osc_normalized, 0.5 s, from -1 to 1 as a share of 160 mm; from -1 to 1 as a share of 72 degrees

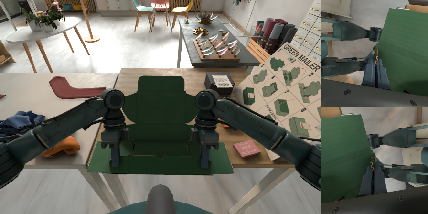R 367 -143 39, -54 0 -84, -84 -1 54, 2. L 369 145 40, -53 0 -85, 85 -1 -53, 2. Base. Head 0 43. Camera 112 0 528, 73 0 -68, 0 -100 0

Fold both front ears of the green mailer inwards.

[-0.026, 0.000, 0.000, 0.000, 0.000, -0.005, 1.00, -0.027, 0.009, 0.005, 0.002, -0.005, 0.009, 1.00, 0.000, 0.000, 0.000, 0.000, 0.000]
